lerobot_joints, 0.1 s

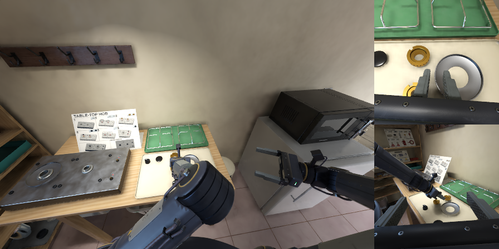R joints 59 7 13 113 58 92 44, 364 -278 314, 41 90 -12, 91 -41 3, 110. L joints -68 70 -58 113 143 14 80, 541 45 78, 70 1 -71, 2 -100 0, 23. Torso joints 500. Base. Camera 59 -1 727, 79 1 -61, 2 -100 0
{"right_j1.pos": 59.1, "right_j2.pos": 6.9, "right_j3.pos": 12.6, "right_j4.pos": 113.1, "right_j5.pos": 57.7, "right_j6.pos": 92.4, "right_j7.pos": 44.3, "right_grip.pos": 100, "left_j1.pos": -67.6, "left_j2.pos": 69.6, "left_j3.pos": -58.1, "left_j4.pos": 112.9, "left_j5.pos": 143.3, "left_j6.pos": 13.7, "left_j7.pos": 80.0, "left_grip.pos": 21, "t1.pos": 499.9, "forward.pos": 0.0, "left.pos": 0.0, "turn_left.pos": 0.0}

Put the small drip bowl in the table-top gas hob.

{"right_j1.pos": 59.1, "right_j2.pos": 6.9, "right_j3.pos": 12.6, "right_j4.pos": 113.1, "right_j5.pos": 57.7, "right_j6.pos": 92.4, "right_j7.pos": 44.3, "right_grip.pos": 100, "left_j1.pos": -67.1, "left_j2.pos": 70.1, "left_j3.pos": -58.0, "left_j4.pos": 112.4, "left_j5.pos": 143.4, "left_j6.pos": 14.0, "left_j7.pos": 80.0, "left_grip.pos": 21, "t1.pos": 499.8, "forward.pos": 0.0, "left.pos": 0.0, "turn_left.pos": 0.0}
